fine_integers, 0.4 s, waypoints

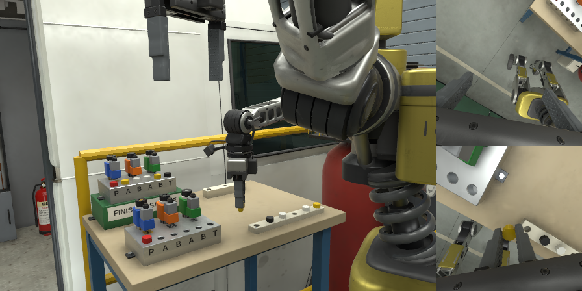R 360 -109 94, 0 0 -100, 37 -93 0, 20. L 225 257 412, 0 0 -100, 0 -100 0, 110. Base. Camera -66 637 391, 54 -82 -17, -84 -55 -2
36021,-10891,9427,-30843,-5869,58,1997,22464,25671,41201,31413,16,19,11000,0,0,0

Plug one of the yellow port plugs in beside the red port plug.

43532,2970,9955,-30840,-5855,28,0,22511,25709,41192,31406,16,14,11000,-3,2,-1
